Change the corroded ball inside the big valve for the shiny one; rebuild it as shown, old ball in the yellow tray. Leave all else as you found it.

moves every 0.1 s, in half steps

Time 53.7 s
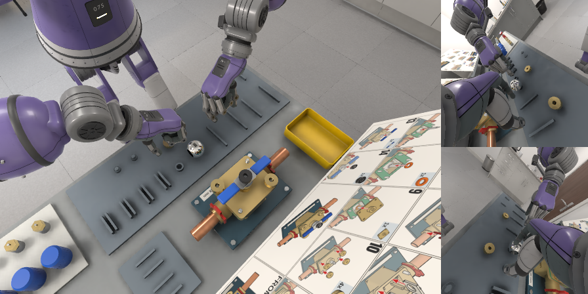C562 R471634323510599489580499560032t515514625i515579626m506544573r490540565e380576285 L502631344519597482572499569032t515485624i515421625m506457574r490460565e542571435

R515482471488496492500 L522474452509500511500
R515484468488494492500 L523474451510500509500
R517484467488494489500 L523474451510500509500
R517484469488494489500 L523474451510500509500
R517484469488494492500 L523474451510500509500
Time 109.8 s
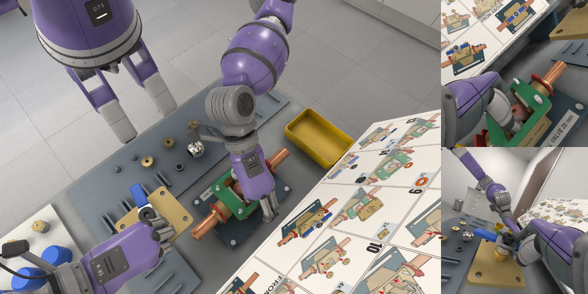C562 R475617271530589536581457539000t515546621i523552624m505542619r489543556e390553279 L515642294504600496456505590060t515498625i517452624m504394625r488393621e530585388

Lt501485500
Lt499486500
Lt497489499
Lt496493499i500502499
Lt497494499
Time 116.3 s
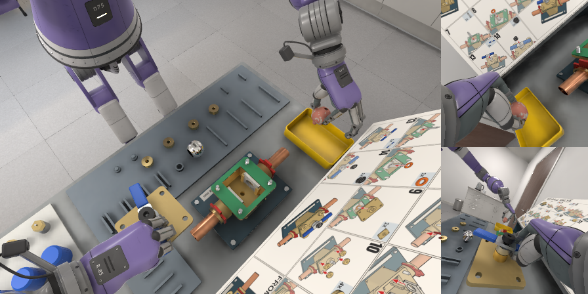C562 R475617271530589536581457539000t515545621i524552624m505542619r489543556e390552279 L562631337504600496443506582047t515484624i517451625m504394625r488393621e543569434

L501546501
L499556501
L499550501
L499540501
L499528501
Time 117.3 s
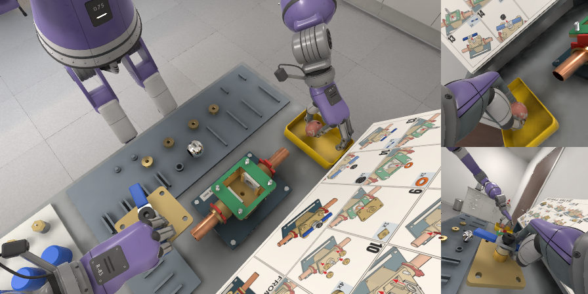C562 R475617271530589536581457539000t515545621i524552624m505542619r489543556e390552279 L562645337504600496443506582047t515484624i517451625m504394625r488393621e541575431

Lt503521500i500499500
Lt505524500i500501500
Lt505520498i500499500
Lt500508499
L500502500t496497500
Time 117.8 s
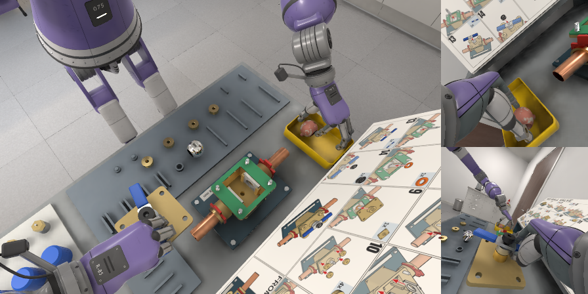C562 R475617271530589536581457539000t515545621i524552624m505542619r489543556e390552279 L562645337504600496443506582074t520511623i517452624m504394625r488393621e541575431

Lt495491502
Lt497493501
hold
hold
L503496497
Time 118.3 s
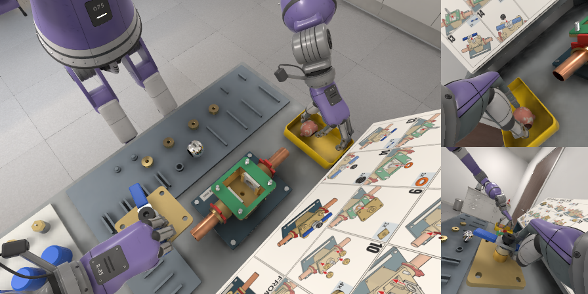C562 R475617271530589536581457539000t515545621i524552624m505542619r489543556e390552279 L562646337504600496443506582066t515503624i517451624m504394625r488393621e541575431

L505492494
L505486494
L504482496
L504476496499500499500
Rt502526487i493477487m499492494 L501468499
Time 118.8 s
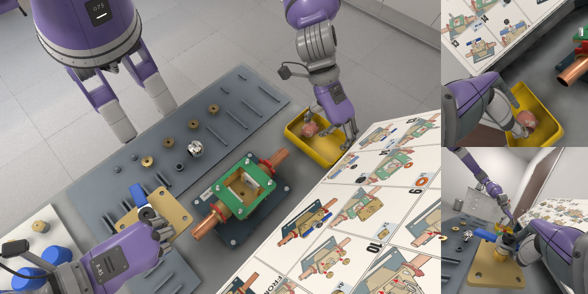C562 R475617271530589536581457539000t515545621i524552624m505542619r489543556e390552279 L564642336504600496443506582066t515503624i517451624m504394625r488393621e541574430

L500456500e506476505
L500448500e507472507
Rt501526486i493478488m499491493 L500442500
L499446501
L500462500
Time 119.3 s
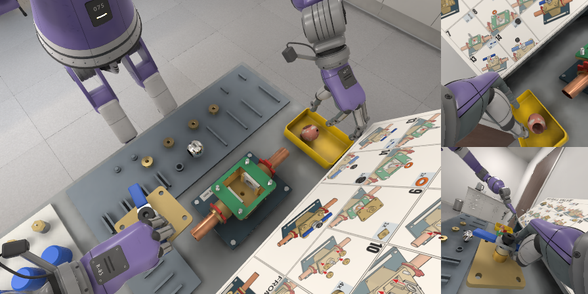C562 R475617271530589536581457539000t516545621i524552624m505542619r489543556e390553279 L564630336505600495443506582066t515503624i517451624m504394625r488393621e543568432

hold
hold
hold
Lt502482498i500501500m500531495r500529500
Lt504459481m502561464r501563475
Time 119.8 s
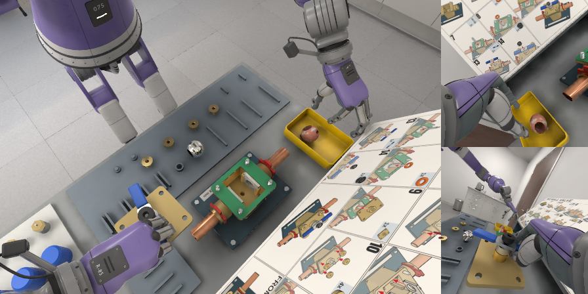C562 R475617271530589536581457539000t516545621i524552624m505542619r489543556e390553279 L564627336504600495443506582065t515502624i517451625m504395625r488395622e543568432

Lt506457456m502554451r502559447
hold
Lt502493478r501505472
Lt500499494m500501495
Lt500500497r500500496
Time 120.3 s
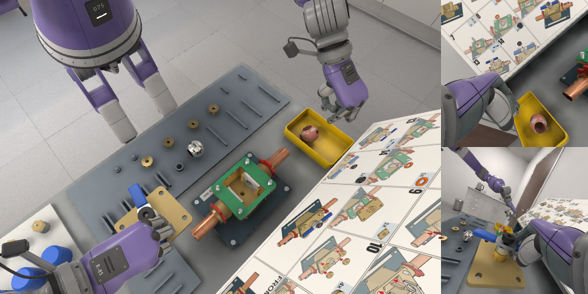C562 R475617271530589536581457539000t516545621i524552624m505542619r489543556e390553279 L564627336504600495443506582000t521456583i517452625m506456576r490460568e543568432

hold
Rt502525486m498492493
Rt502526486 Lt501489507m500505502r500503503
Rt501526487m499491493 Lt501486508m500500507r500499509
Rm499490492 Lt501486508m499496510r499498509
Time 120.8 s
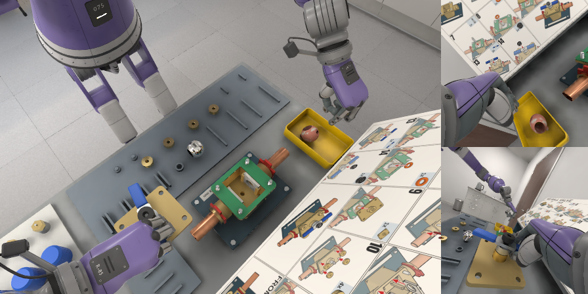C562 R475617271530589536581457539000t516545621i524552624m505542619r489543556e390553279 L564627336504600495443506582000t521448587i516445627m506458580r490461572e543568432

Lt499506516m499496510r499497510
Rm499491493 Lt498519519m500495510r499496510
Lt499521519m500494510r499495509
Lt499520515m500493510r500494509
Lt498517512m499492509r500493509
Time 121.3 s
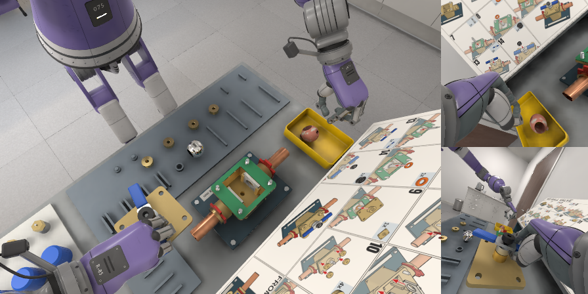C562 R475617271530589536581457539000t516545621i524551624m505541618r489543556e390553279 L564627336504600495443506582006t520471612i517452625m505449596r489454588e543568432

Lt498517510m500491509r500492509
Lt497517508m500490508r500492508
Lt498517506m500489508r500491508
Lt498514504m500488507r500490507
Lt498511502m500487506r500489507
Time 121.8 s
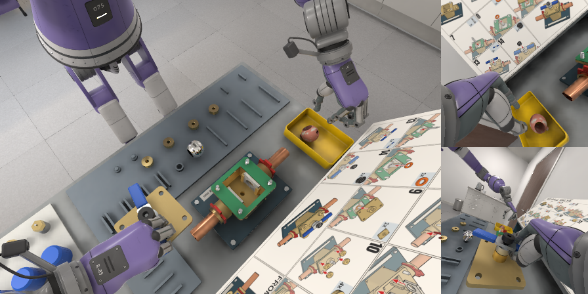C562 R475617271530589536581457539000t516545621i524551624m505541618r489543556e390553279 L564627336504600495443506582037t516495624i517452625m505434609r488441600e543568432

L493500502500502500500m500487505r500488506
L473498503500512500500m500486504r500489505
L449494506501522499500t500501500m499489504r500492504
L428492505501532499500m499492503r500495504
L417492506501538499500m500495503r500496504
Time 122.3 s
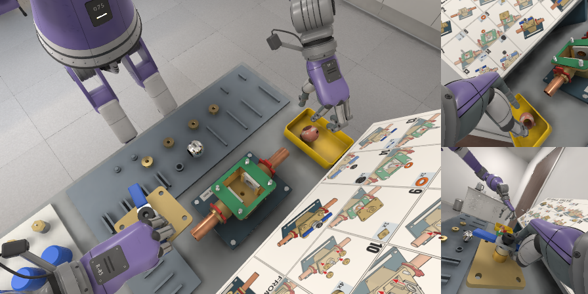C562 R475617271530589536581457539000t516545621i524551624m505541618r489543556e390553279 L552626336505600495460506591054t515501624i517452625m504414617r488425609e543567435

L414492506503538500500m500495503r500496504
L414492506503538500500m500496503r500496503
L412492505501540499500m500495503r500496503e501490501
L412492505501540499500m500495503r500496503
L415492504503538500500m500495502r500496503
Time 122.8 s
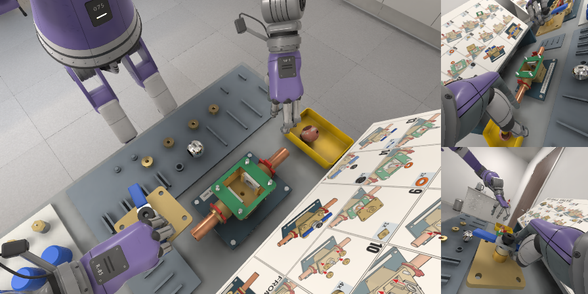C562 R475617271530589536581457539000t516545621i524551624m505541618r489543556e390553279 L529624338505600496494505600058t515501624i517452625m504405622r488418615e543565437

L415494502503538500500m500495502r500496503
L416496495501540499500m500495502r500495502
L419500486501540499500m500495502r500495502
L419502476503540500500m500495502r500495502
L422506470503538500500m500495501r500495502
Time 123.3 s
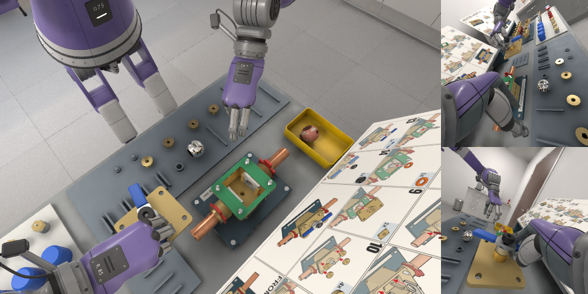C562 R475617271530589536581457539000t516545621i524551624m505541618r489543556e390553279 L509624335505600496527503596062t515501624i517452625m504398625r488411619e544567428

L425508467500538500500m500496501r500495502e501508431
L424508464500538500500r500495501e499506426
L423508463501538499500m500499500r500495501e493508421
L426510466501538499500r499495501e487510421
L429514468501536499500r499495501e485510427
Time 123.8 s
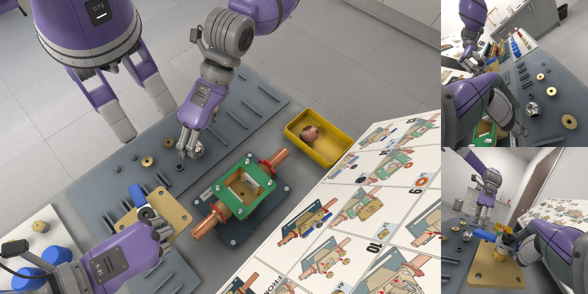C562 R475617271530589536581457539000t516545621i524551624m505541618r489543556e390552279 L486627325504600496562501578064t515501624i517452625m504394625r488401621e542570408

L442520475501528499500r500495501
L468528485500516500500r500495500
L488536495r500494500
L499524501
Lr500498500
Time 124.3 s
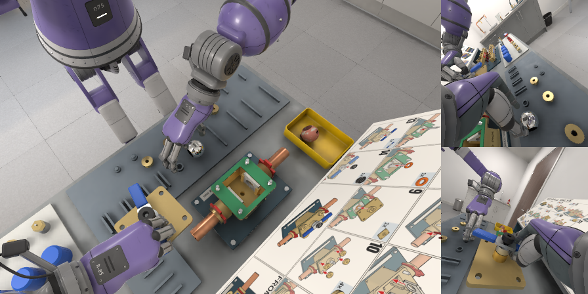C562 R475617271530589536581457539000t516545621i524551624m505541618r489543556e390553279 L480633322504600496570500572064t515501624i517452625m504394625r488393622e539574400

L500500500
hold
hold
hold
L501512501
L501524501
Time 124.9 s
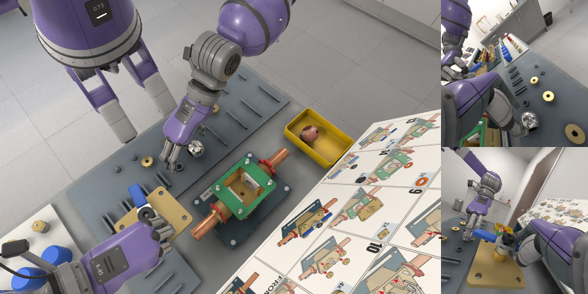C562 R475617271530589536581457539000t516545621i524551624m505541618r489543556e390552279 L480634322504600495570500572064t515501624i517452625m504394625r488393622e539575400

L500530500
L500530500
L499528501
L499526501
L501522501
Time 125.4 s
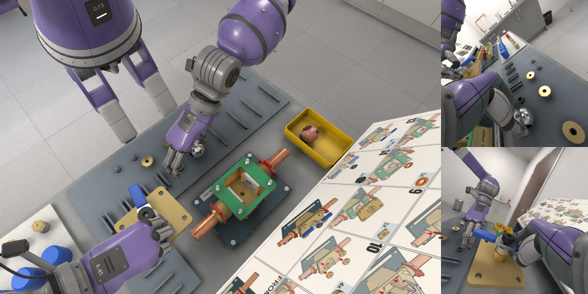C562 R475617271530589536581457539000t516545621i524551624m505541618r489543556e390552279 L480641322504600496570500572064t515501624i517452625m504394625r488393622e537579400

L503518503
L503514506
L503510506
L503506503
hold
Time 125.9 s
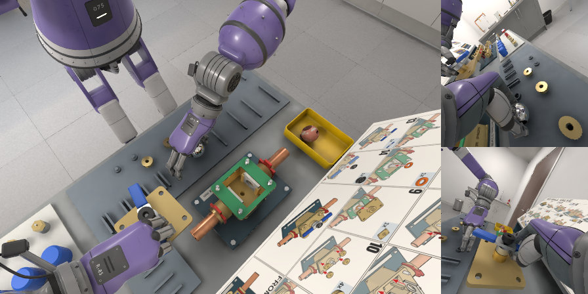C562 R475617271530589536581457539000t516545621i524551624m505541618r489543556e390552279 L481645322504600495570500572064t515501624i517452625m504394625r488393622e537580401

hold
hold
Lt500484500
Lt500483500
hold
Lt500489499
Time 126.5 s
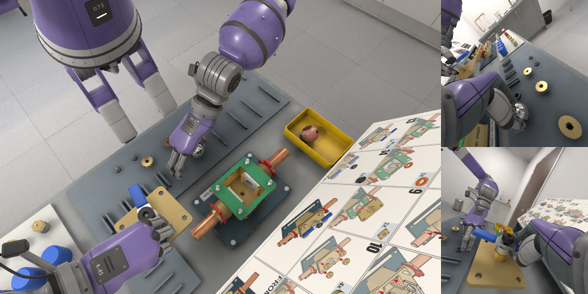C562 R475617271530589536581457539000t516545621i524551624m505541618r489543556e390552279 L481645323504600495570500572052t515490624i517452625m504394625r488393622e537580401

Lt501486499
Lt500488499
Li500503499
L497500500i501505499
Lt501492500
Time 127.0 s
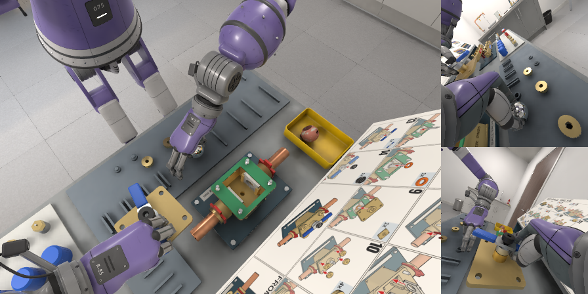C562 R475617271530589536581457539000t516545621i524551624m505541618r489543556e390553279 L481645323504600496570500572049t514485624i517449625m504394625r488393622e537580401

hold
Ri493477487m499492494 Lt502492500
hold
Lt503491500
L499498501
L499494501t504491500
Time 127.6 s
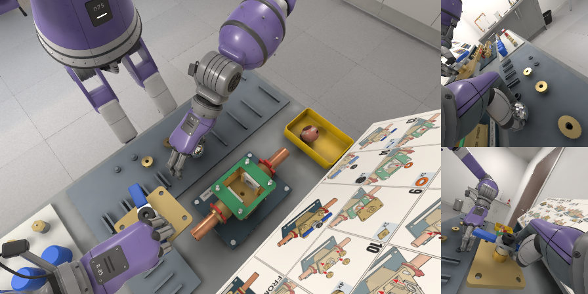C562 R475617271530589536581457539000t516545621i524551624m505541619r489543556e390552279 L481645323504600495570500572049t514486624i517450625m504394625r488393622e537580401

L500488500
L500482500
L500474500
L500464500500498500500
L503452497499488499500e510476501
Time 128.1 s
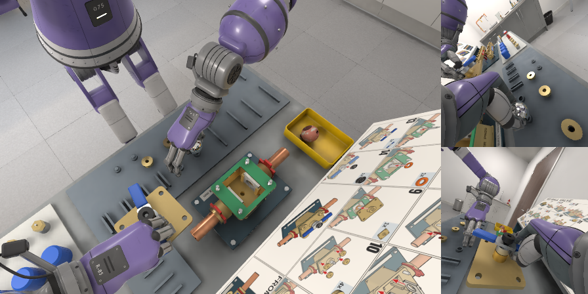C562 R475617271530589536581457539000t516545621i524551624m505541619r489543556e390552279 L481639323504600495569501573050t517486625i517449625m504394625r488393622e538578401

L508444494499476499500
L514442488497468500500
L516450485496466502500
L522464482497464500500
L526478480499462501500
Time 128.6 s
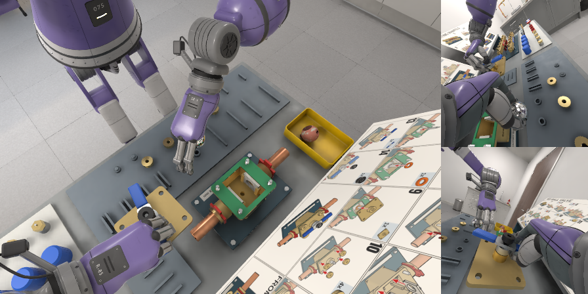C562 R475617271530589536581457539000t516545621i524551624m505541619r489543556e390553279 L485627319505600494546502589050t517486625i517449626m504394625r488393622e540575402

L527488479497464503500
L531490477496462502500
L533492478497462500500
L534492477499462501500
L533494476499462501500
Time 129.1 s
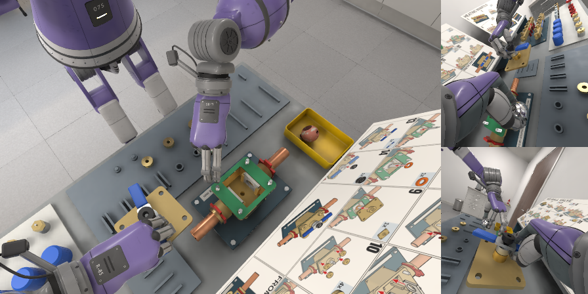C562 R475617271530589536581457539000t516545621i524551624m505541619r489543556e390553279 L495624312505600494510505599050t517486625i517449626m504394625r488393622e538578401

L533494476497462500500e493504483
L531494477497464500500
L533492476497464503500
L533492476497464503500
L534492477499462501500
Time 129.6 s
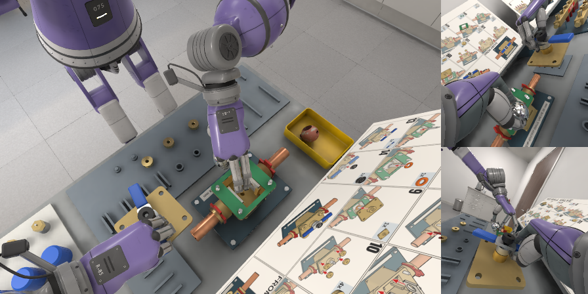C562 R475617271530589536581457539000t516545621i524551624m505541619r489543556e390553279 L503623305505600494475507597050t517486625i517449626m504394625r488393622e536579397

L531494477497462500500
L533496476497464500500
L533500473499472501500
L532504470499482501500
L531510471499490499500e493496483
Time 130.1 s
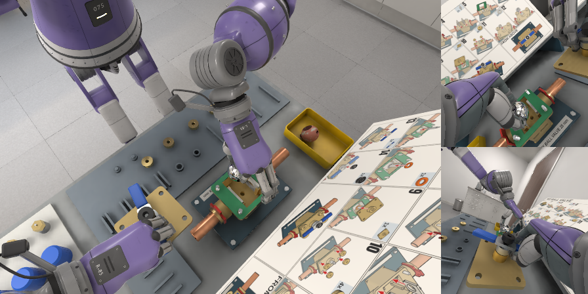C562 R475617271530589536581457539000t516545621i524551624m505541619r489543556e390552279 L512624298505600494452508587050t517486625i517449626m504394625r488393622e533581391

L527510473e496494486
L516506485
L504502496
hold
hold
hold
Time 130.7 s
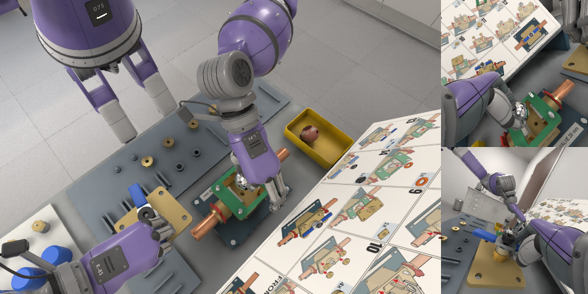C562 R475617271530589536581457539000t516545621i524551624m505541619r489543556e390553279 L515625295506600494451509587050t517486625i517449626m504394625r488393622e532581389

L501512501
L504524501
L503534500
L500536500
L499536501
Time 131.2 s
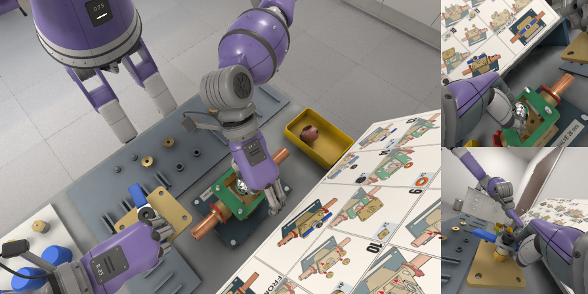C562 R475617271530589536581457539000t516545621i524551624m505541619r489543556e390553279 L516633295506600494451509587050t517486625i517449626m504394625r488393622e531584389

L500532503
L501526501
L499520501
L500516503
L501512501
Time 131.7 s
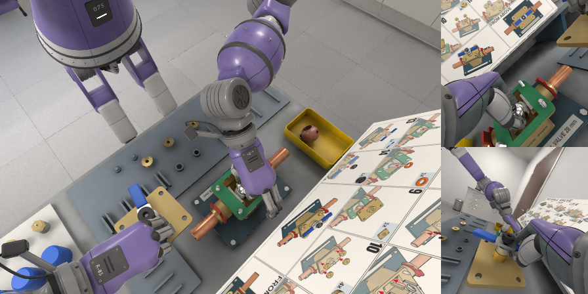C562 R475617271530589536581457539000t516545621i524551624m505541619r489543556e390553279 L516639295506600494451509587050t518486625i517449626m504394625r488393622e529587390

hold
hold
hold
L499500501
L499504501
L499506501
